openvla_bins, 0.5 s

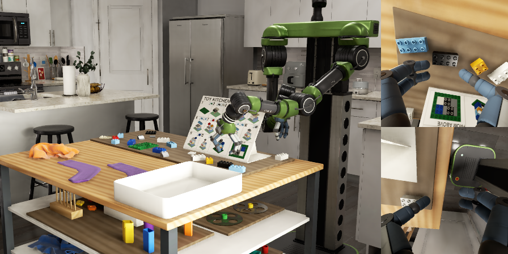R 442 59 2264, 0 98 18, 51 -15 84, 50, tips 0 -34 131, 12 33 132, -12 33 132. L 154 113 2009, 0 98 17, -80 -11 59, 50, tips 0 34 131, 12 -33 132, -12 -33 132. Base. Camera 1410, 0 -98 -18

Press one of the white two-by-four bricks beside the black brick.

128 128 128 128 128 128 100 128 128 128 128 128 128 128 128 128 128 149 133 128 128 128 102 128 128 128 128 128 128 128 128 128 128 128 128
